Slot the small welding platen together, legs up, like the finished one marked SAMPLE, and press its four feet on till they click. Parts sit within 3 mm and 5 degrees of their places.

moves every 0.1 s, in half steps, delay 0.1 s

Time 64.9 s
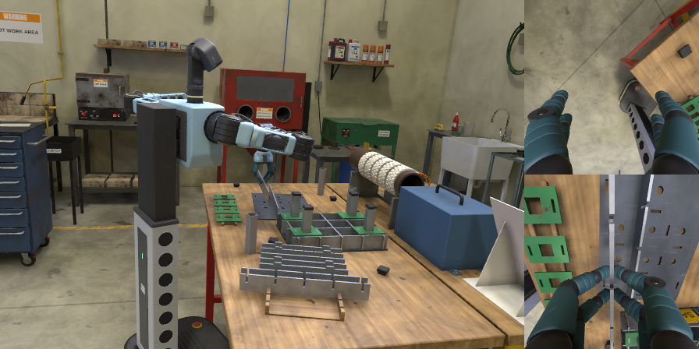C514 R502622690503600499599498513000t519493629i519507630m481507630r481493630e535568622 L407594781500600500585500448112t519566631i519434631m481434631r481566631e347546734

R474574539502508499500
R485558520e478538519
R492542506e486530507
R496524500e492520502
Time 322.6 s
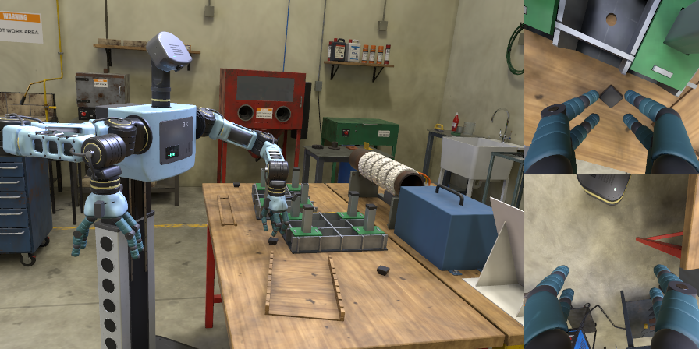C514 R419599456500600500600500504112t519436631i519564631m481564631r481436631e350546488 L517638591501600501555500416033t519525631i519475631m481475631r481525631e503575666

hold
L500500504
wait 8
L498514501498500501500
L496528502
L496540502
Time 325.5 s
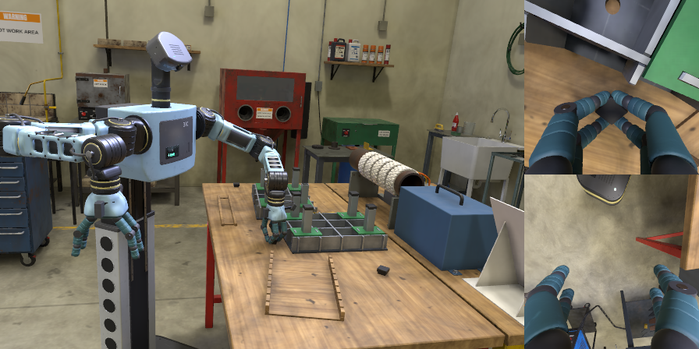C514 R419599456500600500600500504112t519436631i519564631m481564631r481436631e350546488 L517647592500600500555500416000t520507628i519491629m481492629r481509629e502579666

L499406507i500534475
L498392528500498500500
L496390555501494502500
L492406590501490502500e480448583
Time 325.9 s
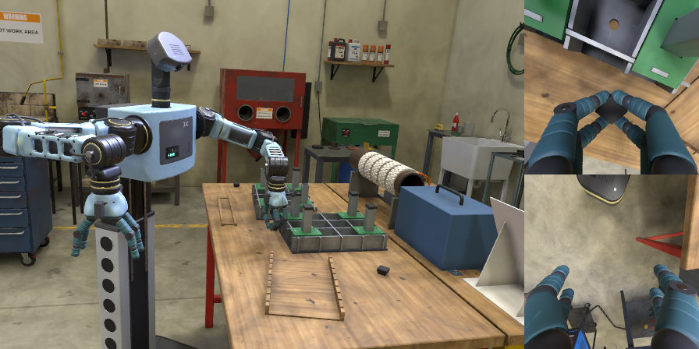C514 R419599456500600500600500504112t519436631i519564631m481564631r481436631e350546488 L516632593501600499555499417001t520507628i519490630m481491629r481510630e503574668

L491424615501488502500e463444604
L489438634501486502500i500535474m500534475e444450615
L489444638501486502500e431450615
L488448641501484502500
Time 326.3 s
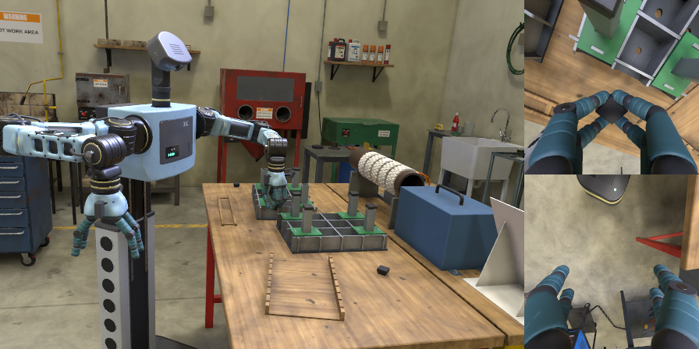C514 R419599456500600501600500504112t519436631i519564631m481564631r481436631e350546488 L515620611501600499561499420002t521508629i519490630m481490630r481510630e498566683

L488448641501484502500
L488448641501484502500
L488448641501484502500
L488448641501484502500i501536473m501534475r501464474
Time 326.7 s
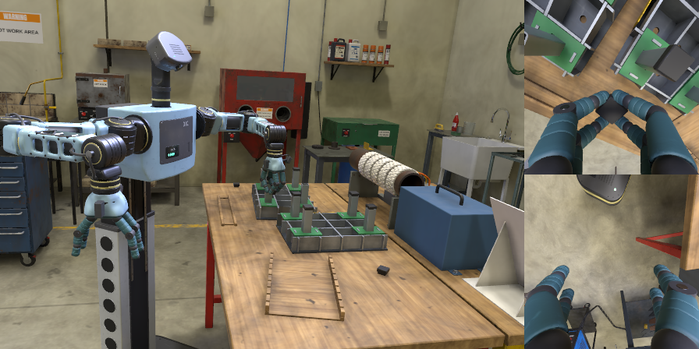C514 R419599456500600500600500504112t519436631i519564631m481564631r481436631e350546488 L514611633501600499567498426002t521508629i519490630m481491630r481511630e483557701

L489450638501484502500
L490452631503484501500
L491460620503486501500
L491482597503490501500
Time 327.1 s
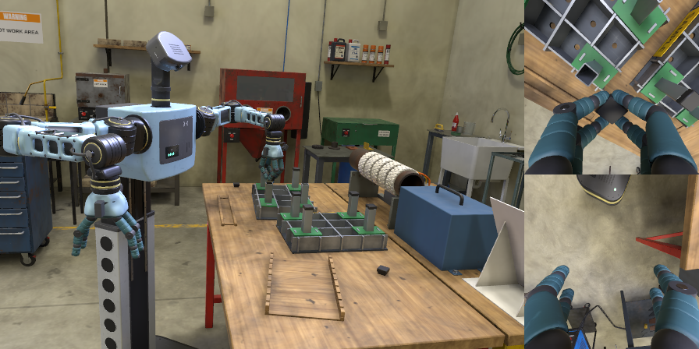C514 R419599456500600500600500504112t519436631i519564631m481564631r481436631e350546488 L513604655501600499573499432002t521508629i519490630m481491630r481511630e464549712

L492508575501492502500i501536473m501534475r501464473e438488514
L494526547
L497530526
L499522512502498499500t497480488i501536473m501534475r501464473
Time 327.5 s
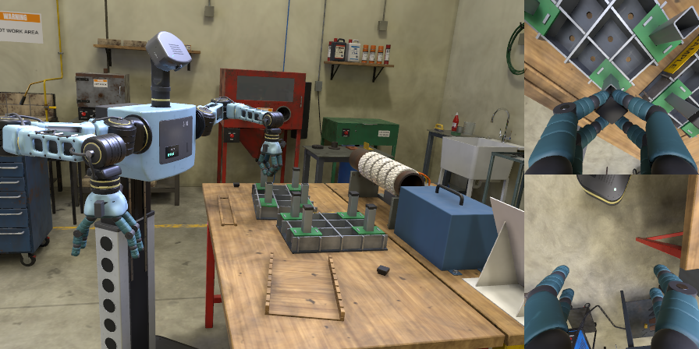C514 R419599456500600500600500504112t519436631i519564631m481564631r481436631e350546488 L511604666500600499576499435002t521508629i519490630m481491630r481511630e453545715

Li501536473m501534475r501464473
Li501536473m501534475r501464473
Li501536473m502534475r502464473
Li502536473m502534475r502464473
